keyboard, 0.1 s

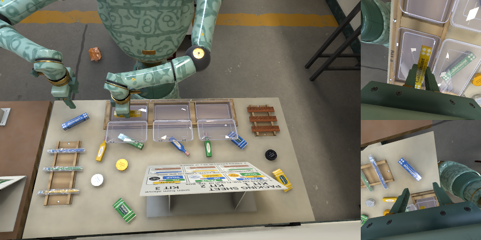R -373 752 460, 0 100 -1, -6 1 100, 60. L -176 831 444, 1 100 0, 6 0 -100, 20. Base. Camera 883, 5 89 45, 100 -6 0

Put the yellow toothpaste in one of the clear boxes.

L> f7 x10
